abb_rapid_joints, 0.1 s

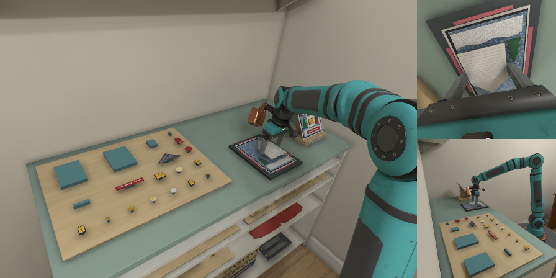R joints 55 7 106 4 62 -34, 448 -534 825, 10 -4 -99, 38 92 0, 88. Camera 247 365 1417, 40 -73 -55, -85 -52 8
MoveAbsJ [55.1,6.8,106.5,3.8,61.6,-34.2], vmax, fine, tool0;
g_MoveTo 87.6;

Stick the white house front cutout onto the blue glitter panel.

MoveAbsJ [55.0,7.1,107.4,3.8,60.4,-34.2], vmax, fine, tool0;
g_MoveTo 85.6;
